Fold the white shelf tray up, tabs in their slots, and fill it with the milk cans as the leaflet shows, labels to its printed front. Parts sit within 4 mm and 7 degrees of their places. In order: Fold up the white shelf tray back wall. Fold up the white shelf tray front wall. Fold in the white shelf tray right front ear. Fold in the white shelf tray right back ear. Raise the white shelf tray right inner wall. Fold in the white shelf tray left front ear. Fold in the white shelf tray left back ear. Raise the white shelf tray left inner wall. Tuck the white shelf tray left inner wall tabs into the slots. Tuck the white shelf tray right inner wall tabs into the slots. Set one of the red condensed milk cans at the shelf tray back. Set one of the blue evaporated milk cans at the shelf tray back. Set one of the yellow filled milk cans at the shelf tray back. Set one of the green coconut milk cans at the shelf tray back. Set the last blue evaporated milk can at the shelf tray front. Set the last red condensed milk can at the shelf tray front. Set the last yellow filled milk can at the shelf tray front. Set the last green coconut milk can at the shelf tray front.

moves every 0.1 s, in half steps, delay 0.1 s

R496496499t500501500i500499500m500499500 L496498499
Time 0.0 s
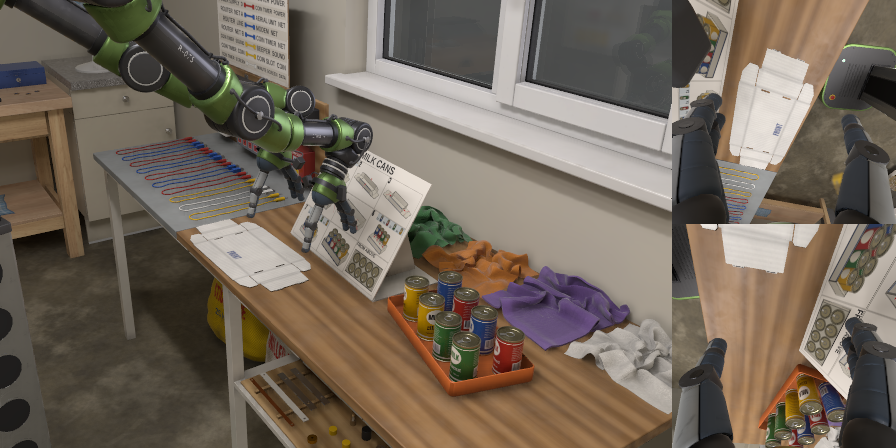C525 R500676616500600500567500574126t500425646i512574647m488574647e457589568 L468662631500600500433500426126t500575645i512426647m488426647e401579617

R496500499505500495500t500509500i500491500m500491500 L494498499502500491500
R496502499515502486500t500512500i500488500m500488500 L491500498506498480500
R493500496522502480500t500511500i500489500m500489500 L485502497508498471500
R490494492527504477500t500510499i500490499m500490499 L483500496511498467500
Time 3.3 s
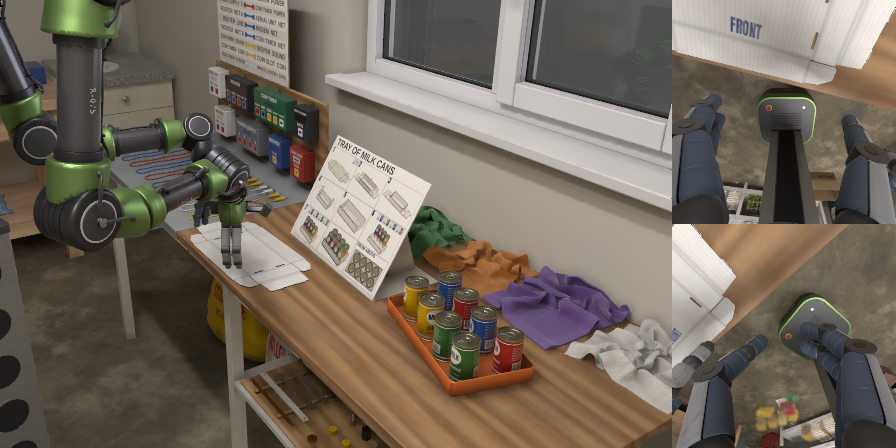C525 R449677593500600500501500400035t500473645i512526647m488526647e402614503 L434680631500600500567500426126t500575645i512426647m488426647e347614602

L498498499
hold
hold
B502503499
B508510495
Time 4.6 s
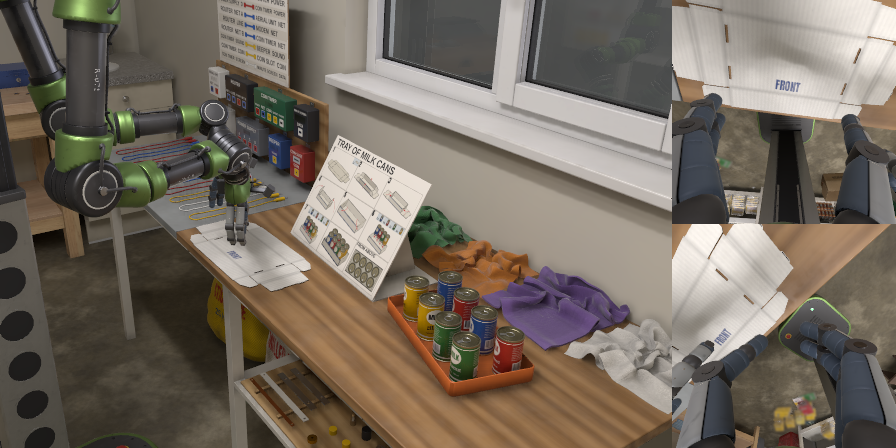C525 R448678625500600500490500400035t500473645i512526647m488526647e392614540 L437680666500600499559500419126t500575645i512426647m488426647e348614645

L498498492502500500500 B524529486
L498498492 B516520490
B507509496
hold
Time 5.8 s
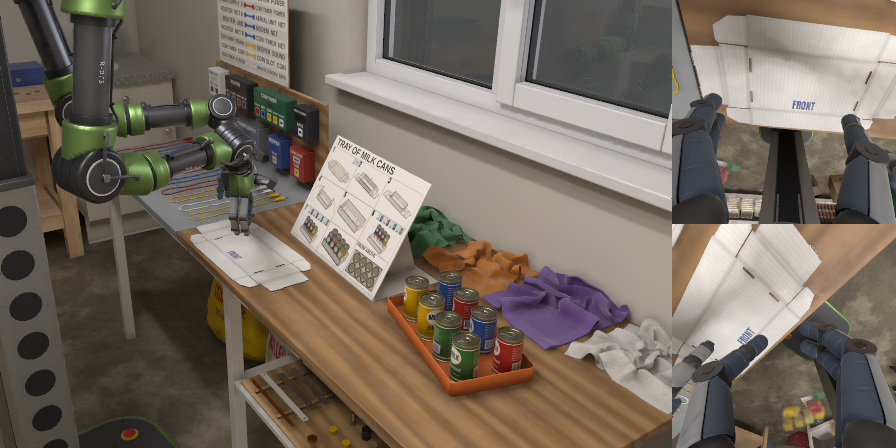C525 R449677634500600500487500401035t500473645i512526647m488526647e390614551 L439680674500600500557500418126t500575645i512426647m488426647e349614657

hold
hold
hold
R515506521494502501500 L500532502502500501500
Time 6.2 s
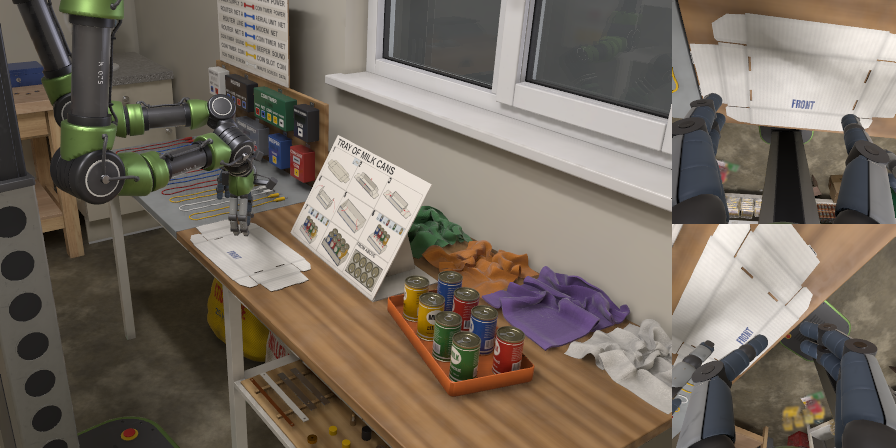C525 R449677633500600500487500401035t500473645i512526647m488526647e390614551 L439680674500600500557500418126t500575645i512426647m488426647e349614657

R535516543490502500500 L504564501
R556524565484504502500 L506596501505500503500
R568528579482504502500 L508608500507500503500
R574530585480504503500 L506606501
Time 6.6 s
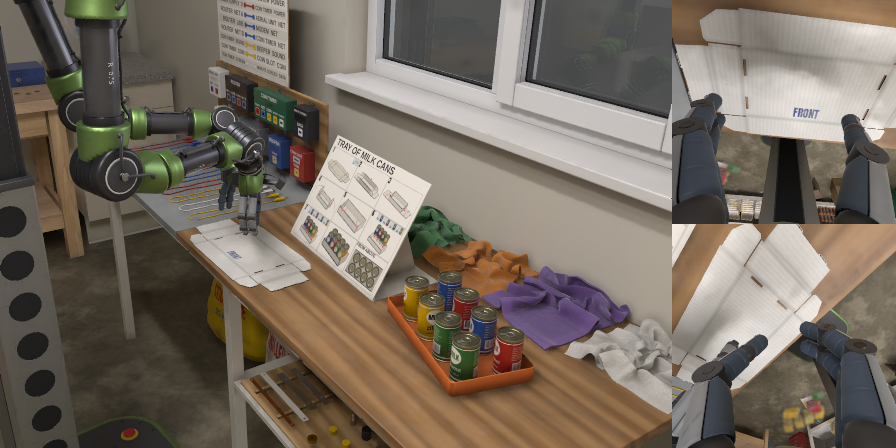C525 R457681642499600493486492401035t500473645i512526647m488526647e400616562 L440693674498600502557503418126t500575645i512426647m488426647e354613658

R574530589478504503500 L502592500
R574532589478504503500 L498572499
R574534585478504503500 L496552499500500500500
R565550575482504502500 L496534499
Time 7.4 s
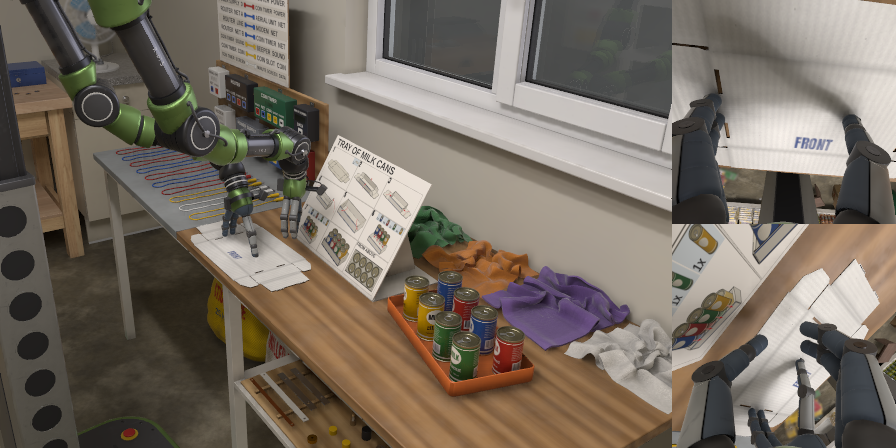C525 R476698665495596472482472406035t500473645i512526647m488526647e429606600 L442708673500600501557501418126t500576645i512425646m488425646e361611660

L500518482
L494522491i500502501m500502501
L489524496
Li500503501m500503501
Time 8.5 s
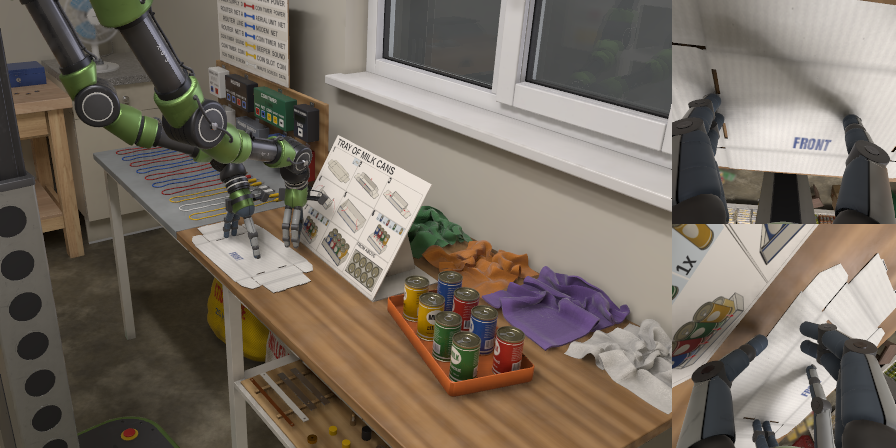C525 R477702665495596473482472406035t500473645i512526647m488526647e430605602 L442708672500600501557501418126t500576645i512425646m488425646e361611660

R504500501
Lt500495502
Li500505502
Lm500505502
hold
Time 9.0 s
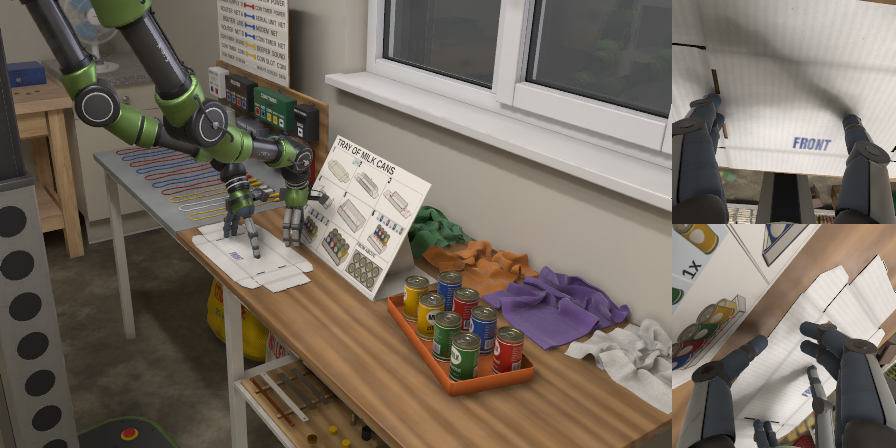C525 R477702665495596473482472406035t500473645i512526647m488526647e431605602 L443708672500600501557501418126t500576645i512425646m488425646e361611660

Lt500494503m500506503
hold
R498510500 L491526498
R494524501 L490532502i500506502
R488530501 L489534505
R485522495 L489536505t500493503m500507502
R486508495 Lt500492503
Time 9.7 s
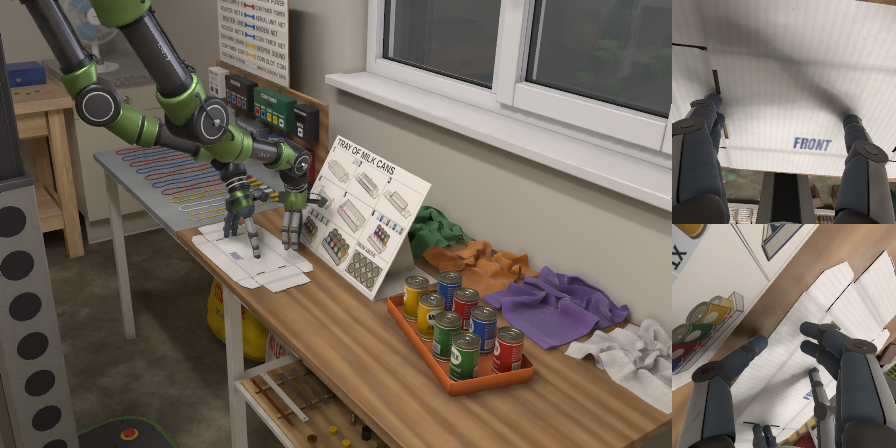C525 R476705665495596473483472406035t500473645i512526647m488526647e431603604 L442708672500600501557501418126t500577645i512426647m488426647e362611661

R493494496
R500490502 Lt500490504
R510494508
R515502511 Lt500489505i500504502
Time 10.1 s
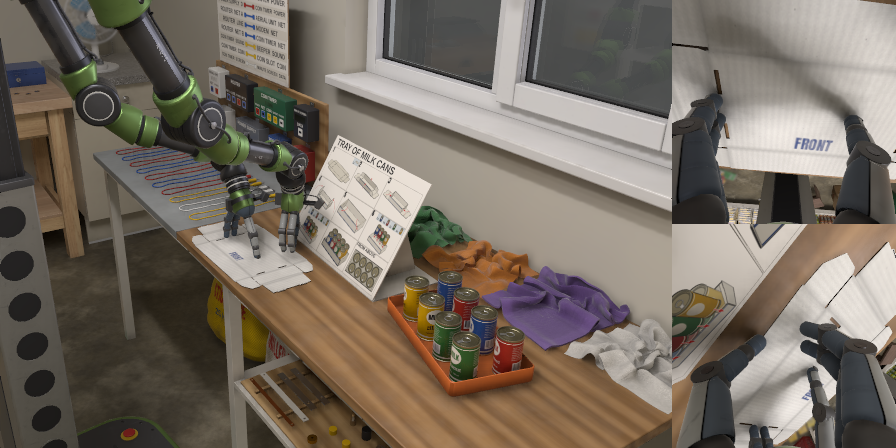C525 R475705664495596473482473405036t500472646i512526647m488526647e430605602 L442708673500600502557502418126t500578644i512427647m488426647e362611661

R512512509
R502516501 Lt500488505
R490512492 Lt500487505m500505502
R483502488
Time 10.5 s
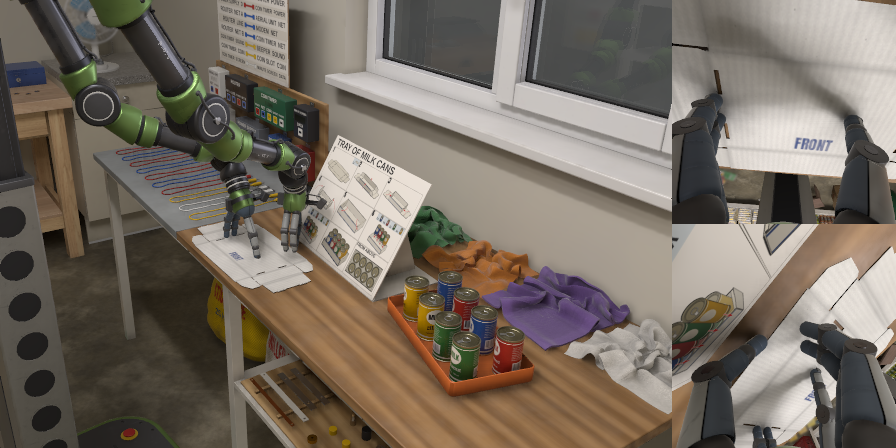C525 R476706665495596473482473405035t500473645i512526647m488526647e432603604 L442708673500600502557502418126t500578645i512426647m488426647e362611661

R485492487 Lt500486505
R490484494
R491482496 Li500504501
R491482498t500504500 Lt500486504m500506502
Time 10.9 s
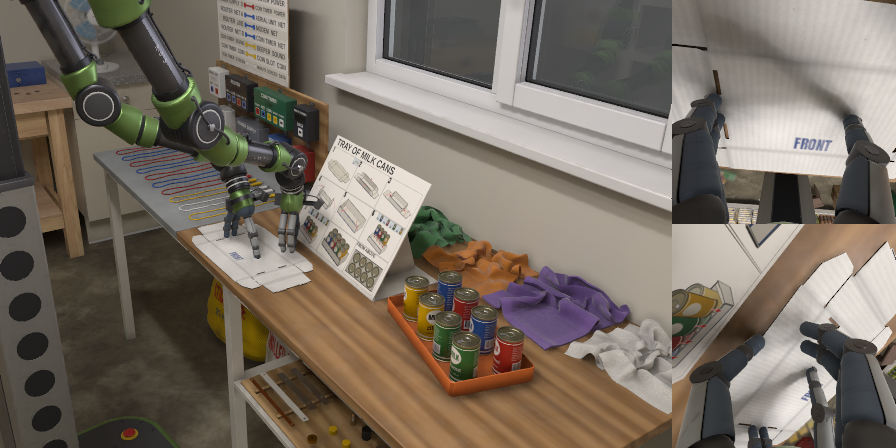C525 R474704664496596473482473405039t500469646i512526647m488526647e428606600 L443708672500600501557501418126t500577645i512426647m488425646e362611661

R489480496t500505499
R487476497t500507499 Lt500485505i500505502
R483474496t500508498
R477472491t500509498 Lm500507503
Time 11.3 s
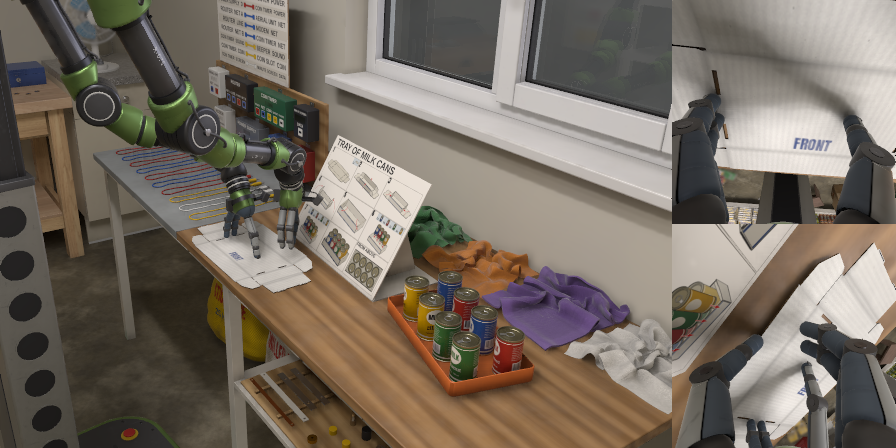C525 R474701663496596473481473406040t500468647i512526647m488526647e426608597 L443708672500600501557501418126t500577644i512425646m488425646e362611661

R474472486500496502500t500510498 Lt500484506
R470476478500490502500t500510498 Li500506503
R468484470499480502500t500511497 Lt500483507m500508503
R467494465502472501500t500511497
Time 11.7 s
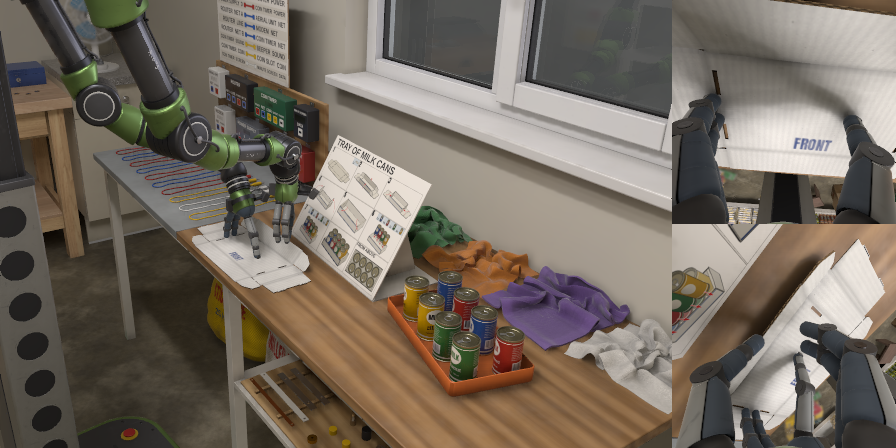C525 R470696661497596474484474405039t500469646i512526647m488526647e422611592 L443708672500600501557501418126t500577644i512425646m488425646e362611661

R468508458509468502500t500512497 L488534503505500505500
R471520457513468503500 Lt500482507i500506502
R478528460513470503500t500510498
R484530469513474503500 Lt500481507
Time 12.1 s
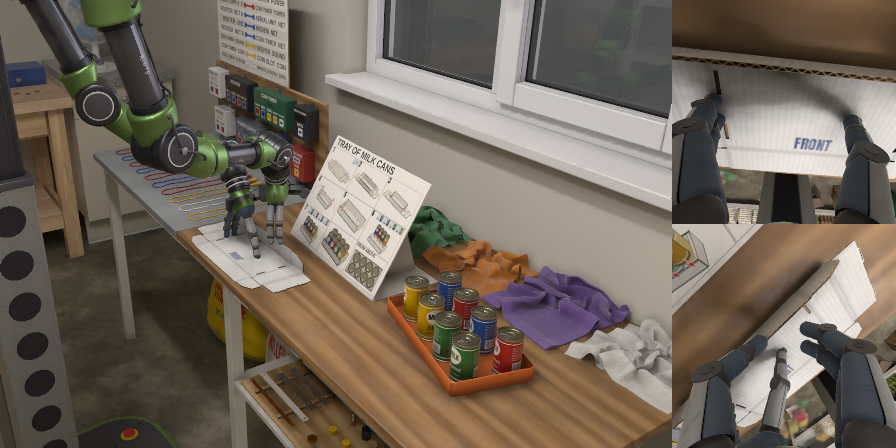C525 R466697656501598479500479402034t500475645i512526647m488526647e416614583 L442708673500600501556501417126t500577645i512426647m488426646e362611661

R490528476511478502500
R495512481509484502500t500505499 Lt500481506
R503488485t500503500
R507466484t500502500 Lt500480506
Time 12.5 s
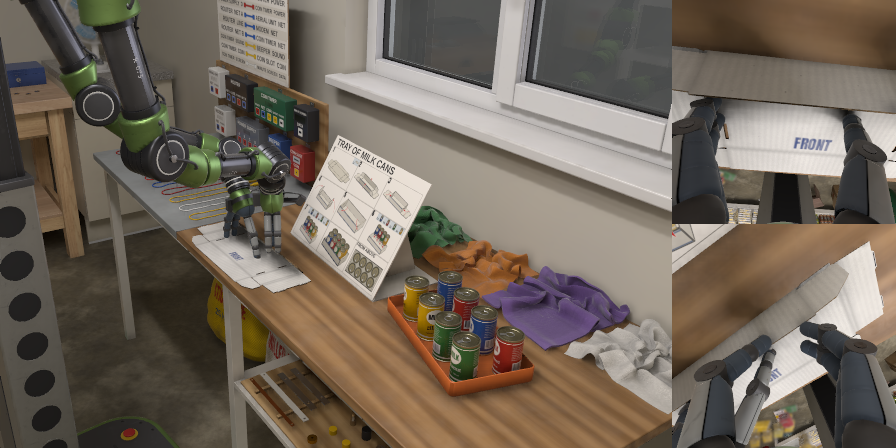C525 R464699652503599486511486402031t500478644i512526647m488526647e414615578 L442708672500600501556501417126t500576645i512426646m488426646e362611661

R508452484t500501500 Lm500508503
R502454475498492500500t500499501
R493460463496480499500t500495501
R477474456494468499500t500494501 Lt500480506
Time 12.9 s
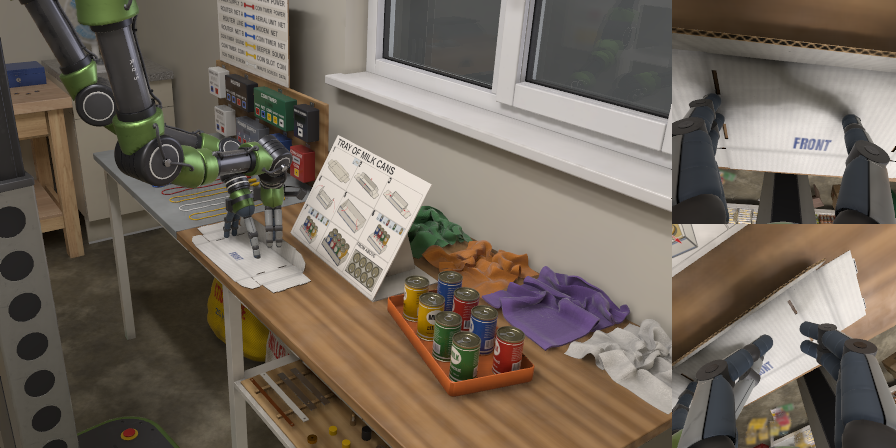C525 R465692648503599487514486402030t500478645i512526647m488526647e411616575 L443708672500600501556501417126t500576645i512425646m488425646e362611661

R458490452492462500500 Li500507503m500509504
R442502456492460500500 Li500508503
R433514460491460498500 Lm500510504
R429522468493460497500
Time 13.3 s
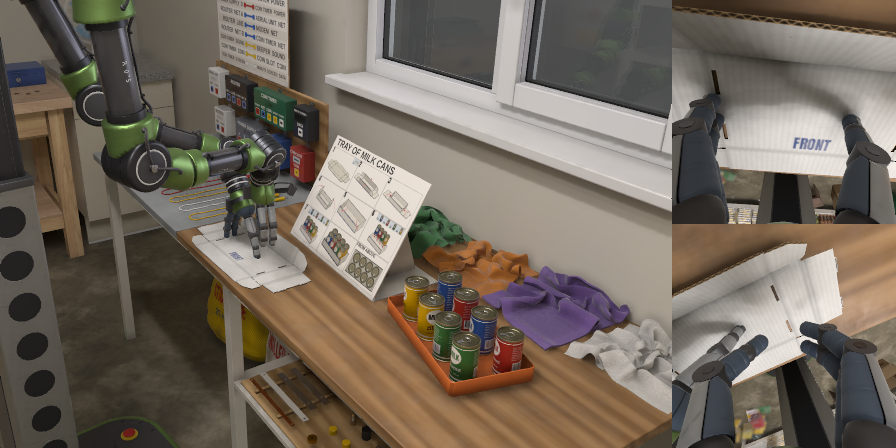C525 R458690640507598484534482408035t500473645i512526647m488526647e405616568 L443708672500600501556501417126t500576645i512425646m488425646e362611661

R426526472493460497500
R427530478493460497500
R432532483493460497500 Lt500479507i500508503m500511504
R442536489493460497500
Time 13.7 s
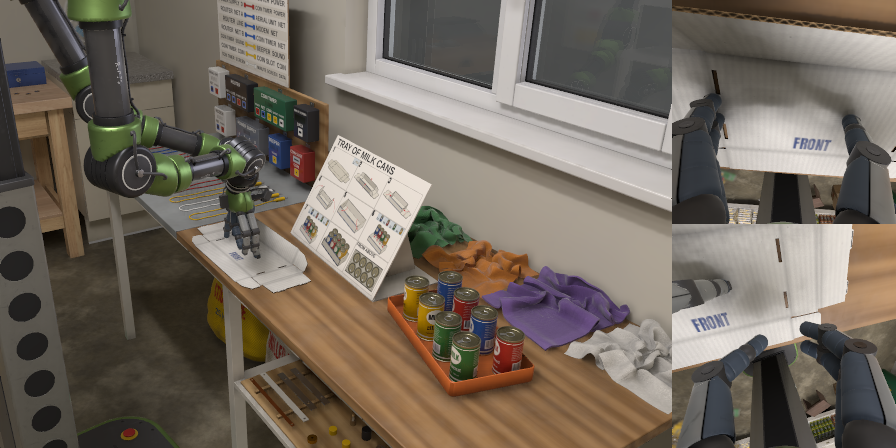C525 R445694635513598482554478419035t500473645i512526647m488526647e401616562 L443708672500600501556501417126t500576645i512425646m488425647e362611661

R451536493495458497500 Lm500511503
R462536497495458497500 Li500508503
R473534500495460495500 Lm500511503
R484526504495468497500 Li500508503
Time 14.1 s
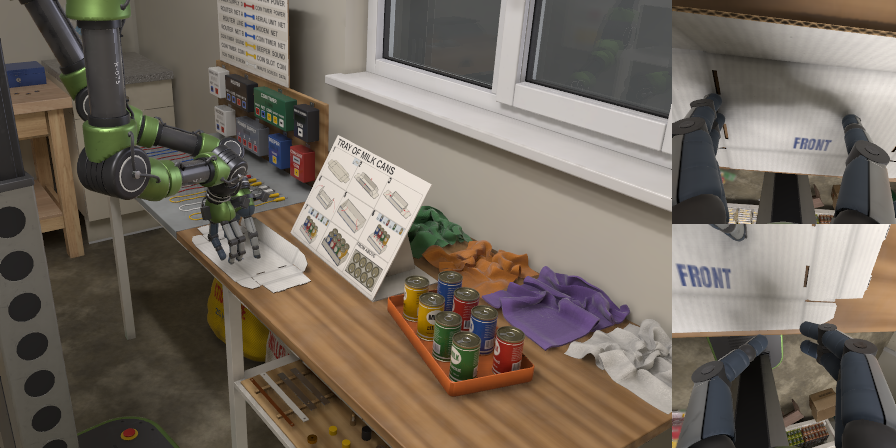C525 R437699634520597483571474435035t500473645i512526647m488526647e400616560 L443708672500600501556501417126t500576645i512426647m488426646e362611661

R493516504498480499500 Lt500478507
hold
Lm500511504
hold
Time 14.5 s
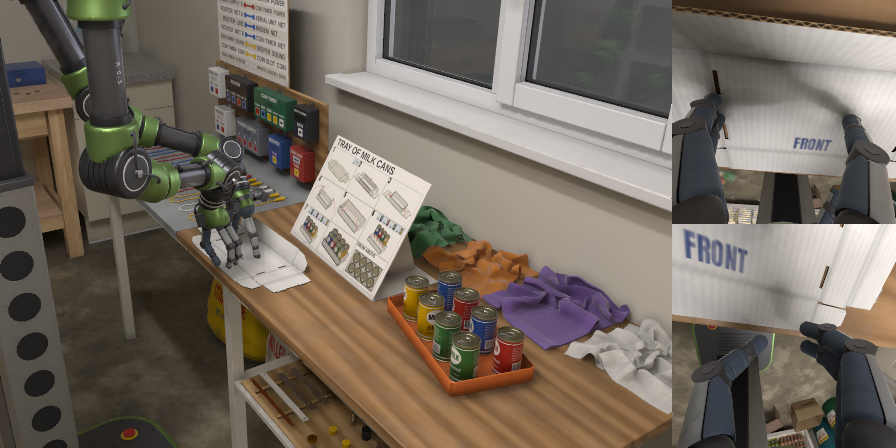C525 R436702634523596484578472444035t500473645i512526647m488526647e401616560 L443708672500600501556501417126t500576645i512426647m488426646e362611661

hold
Lt500477507i500509503
R503502503
R503504505
hold
R503504505
hold
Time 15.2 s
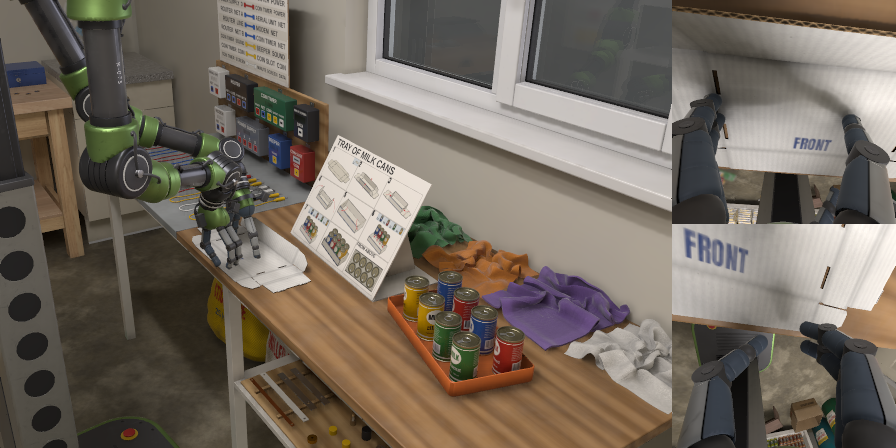C525 R436702634523596484578472444035t500473645i512526647m488526647e401616561 L443708672500600501556501417126t500576645i512426646m488426646e362611661

Lt500476507
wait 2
R505518505 L483538498
R508530506 L478540493t500476507
R512530509 L476540493m500512505
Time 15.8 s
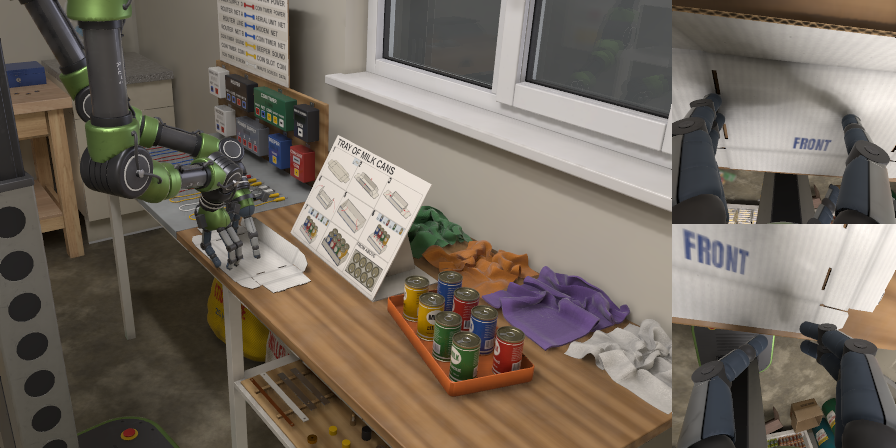C525 R436704635523596484578472444035t500473645i512526647m488526647e401616562 L443708672501600501556501417126t500575645i512426646m488425646e362611661

R517516512 L476540493
R515498511
R512488507
R503490505 Li500509503m500513504
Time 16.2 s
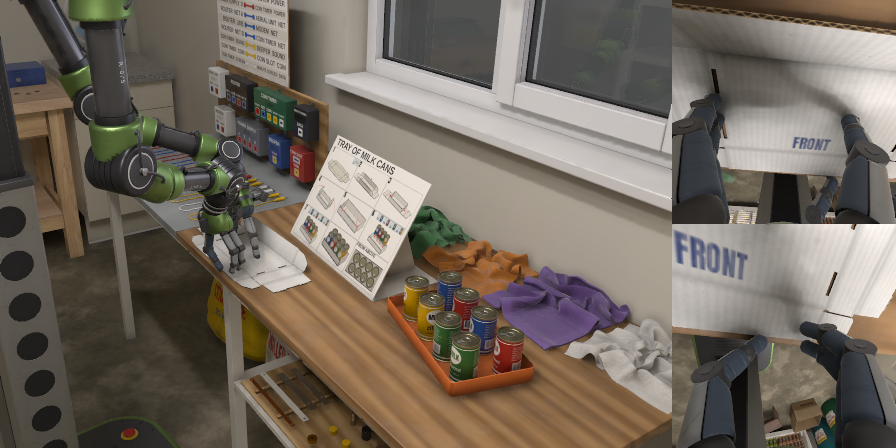C525 R437706635522596483579473445037t500472645i512526647m488526647e402616564 L443708672501600502557501418126t500575646i512426647m488425647e361611660

R494494501t500501500
R494506499t500502500 Lm500514504
R498514500
R508514506
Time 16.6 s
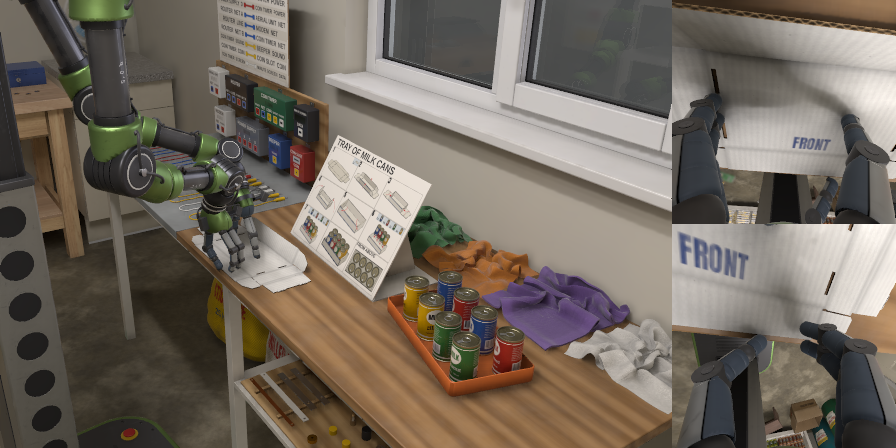C525 R437706635522596484578472444035t500473646i512526647m488526647e402616563 L442708672501600502557501418126t500575645i512426647m488425646e361611660

R518506514 Lm500514504
R519498512t500499500
R520490514t500498501
R518484514 Lm500515505
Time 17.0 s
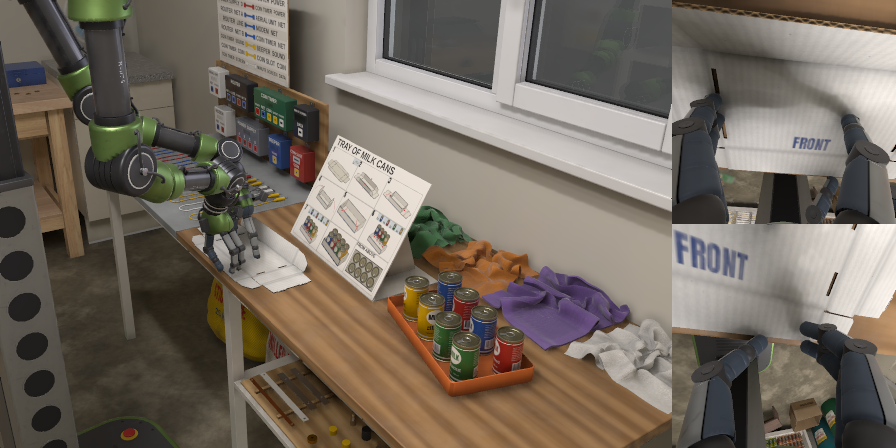C525 R437706635521596483579473445037t500472646i512526647m488526647e402616564 L442708672502600502557501418126t500575646i512426647m488425646e361611660

R516478517
R517474519t500502500
R517472521t500504499
R522470524
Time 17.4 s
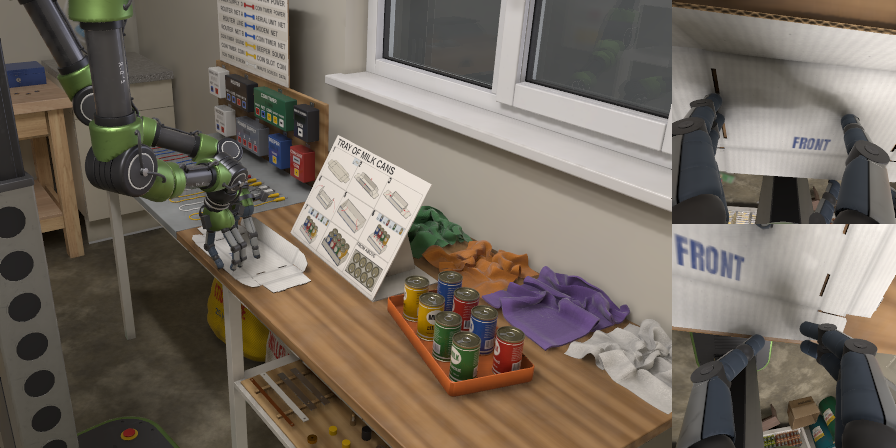C525 R438703635521596482579472445039t500469647i512526647m488526647e402616564 L442708672502600502557501418126t500575646i512426646m488425646e361611660

R525468527t500505498
R532468531t500506498 Lt500478507
R539470534505506497500t500507498 Lm500516505
R547476532503510497500
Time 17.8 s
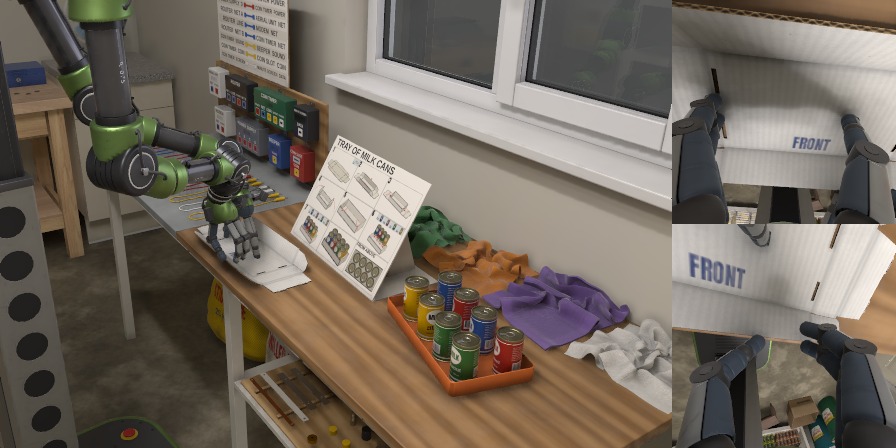C525 R441698638521596483579473445037t500472645i512526647m488526647e403616565 L442708672502600502557501418126t500575646i512426647m488425646e361611660

R552486529503514497500
R555500522506516501500t500505500
R554514518510516506500
R548524511511516510500
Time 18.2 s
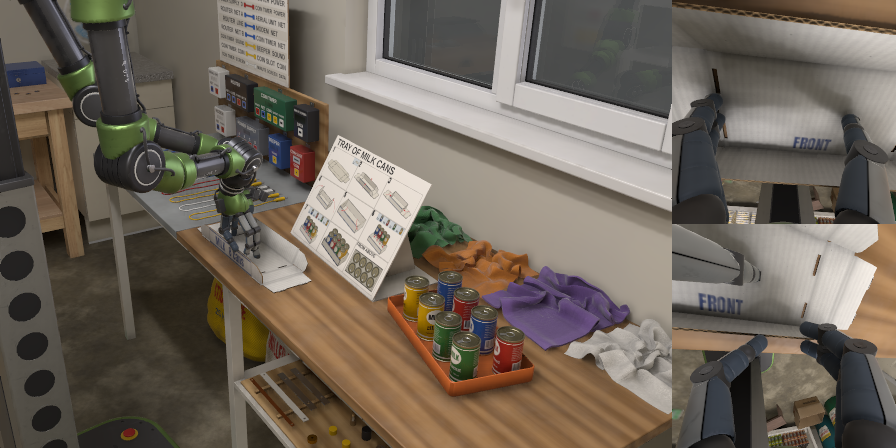C525 R448696641519597485575476439034t500474645i512526647m488526647e406616570 L442708672501600502557501418126t500575646i512427647m488426646e361611660

R541526509511514512500t500503500
R532524507509512510500 Lm500516505
R525518502508510508500 Li500508503
R518496498
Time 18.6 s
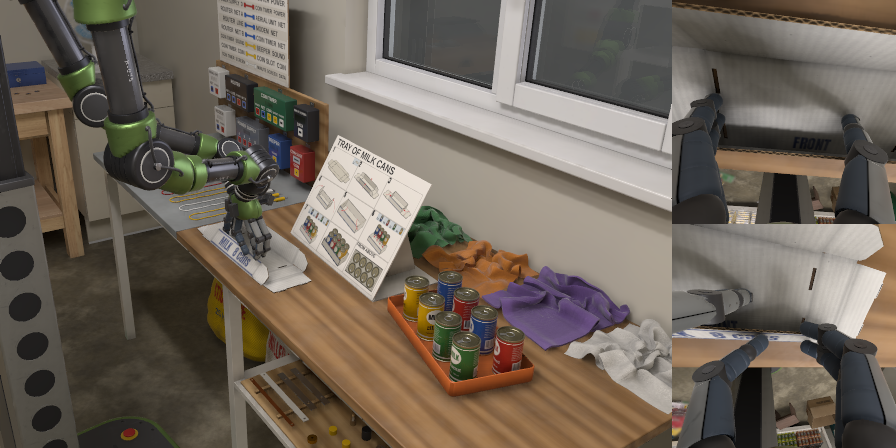C525 R453700643511599489573485433035t500474645i512526647m488526647e409616573 L442708672501600502557501418126t500575646i512427647m488426646e361611660

R514474490t500502500
R516456488
R514452482
R506462464502510501500 Lt500477506i500508503
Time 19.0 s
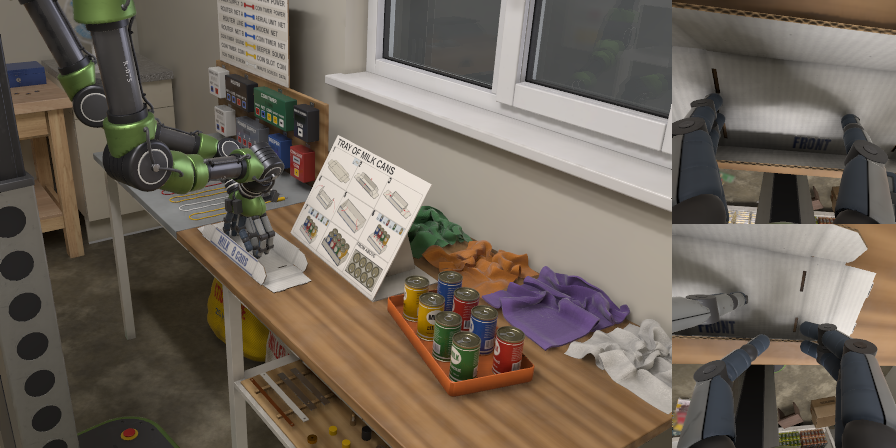C525 R455694641510599491572486432033t500476645i512526647m488526647e408616571 L442708672501600502557501418126t500575646i512426647m488426646e361611660

R492478440506520507500t500498500 Lm500516506
R489496410510526508500
R492508387511528510500t500497500 Li500508503
R503520382508524506500
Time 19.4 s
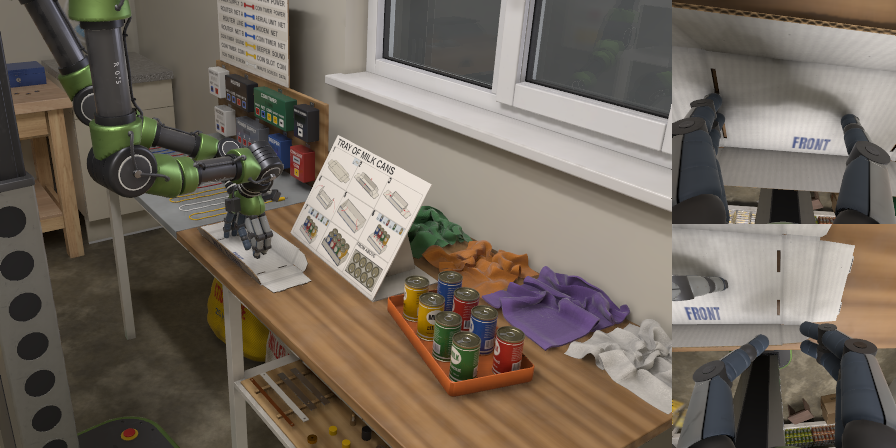C525 R454692627505600495563493423035t500474645i512526647m488526647e399616562 L443708672501600502557501418126t500574645i512426647m488425647e361611660

R512526394503518503500t500499500 Lm500517505
R512522429
R508512465500506500500 Lt500479506
Lm500518505
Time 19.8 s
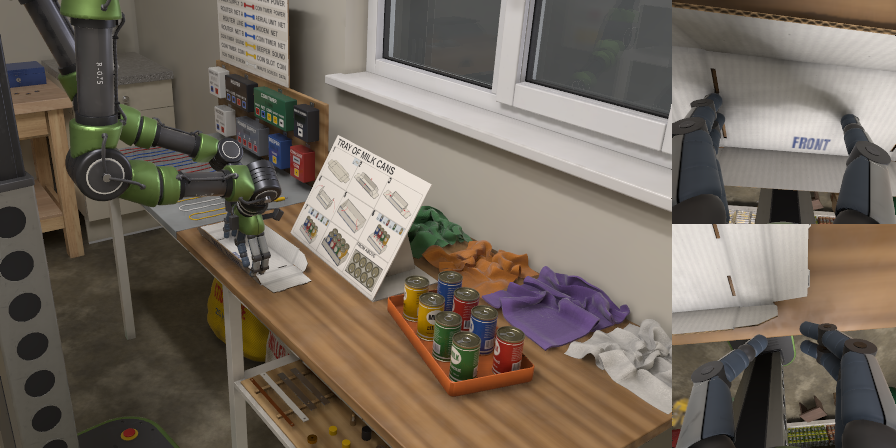C525 R455695613503600496557495418036t500473645i512526647m488526647e392615559 L443708672501600502557501418126t500575645i512426647m488425647e361611660

R502502500
Lt500478507
hold
Lt500478507
R500506502
R498528500 L482538494501502506500t500478507i500507503
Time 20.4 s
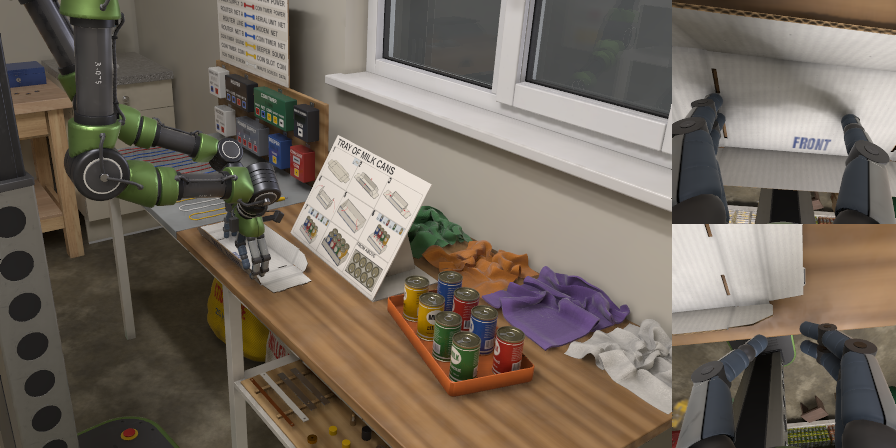C525 R455696613503600496556495417036t500473645i512526647m488526647e392615559 L442708672501600502557501418126t500575645i512426647m488426647e361611660

R501550504 L488536495499502504500
R520550516 Lm500518505
R545534533 Lt500480506
R552508547
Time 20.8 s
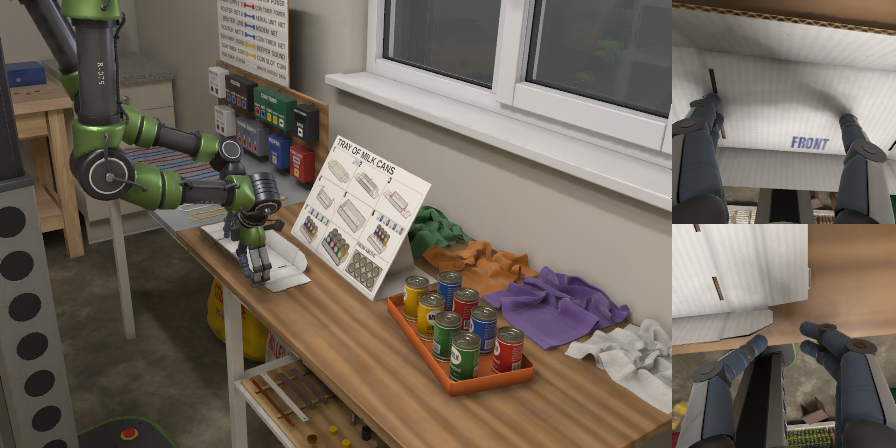C525 R457703615503600496556495417036t500473645i512526647m488526647e397616562 L443708672501600501557500418126t500573647i512424646m488424646e361611661

R546490555 Li500510503m500520505
R526486560498500500500 Lt500482505
R511486563 Lm500521506
R491490560 Lt500483505i500511504
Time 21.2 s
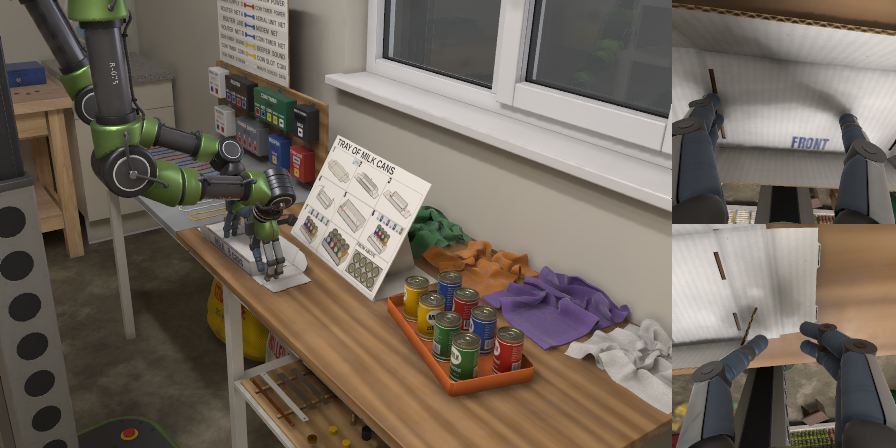C525 R463701624503600496556495418035t500474645i512526647m488526647e404616566 L443708672501600500557500418126t500573646i512424646m488424645e361611661

R476496555t500499501
R465504545 Lm500522506
R465506533 Lt500484505m500522507
R490486519 Li500512504
